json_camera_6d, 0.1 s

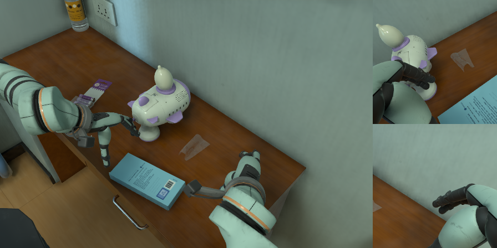R 93 101 658, -18 27 94, 59 -74 33, 80, tips 13 -7 104, 20 86 105, 6 86 105. L -142 51 726, 23 75 62, -52 63 -57, 81, tips 13 11 103, 18 -89 104, 3 -89 105. Base. Camera 678, -1 -68 -73
{"right": {"position": [0.093, 0.101, 0.658], "rotation": [-0.787, -0.616, 0.027, 0.590, -0.738, 0.328], "gripper": 0.080, "thumb": [0.013, -0.007, 0.104], "index": [0.020, 0.086, 0.105], "middle": [0.006, 0.086, 0.105]}, "left": {"position": [-0.142, 0.051, 0.726], "rotation": [0.821, 0.188, -0.539, -0.521, 0.631, -0.574], "gripper": 0.081, "thumb": [0.013, 0.011, 0.103], "index": [0.018, -0.089, 0.104], "middle": [0.003, -0.089, 0.105]}, "base": [0.000, 0.000, 0.000]}

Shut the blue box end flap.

{"done": true}
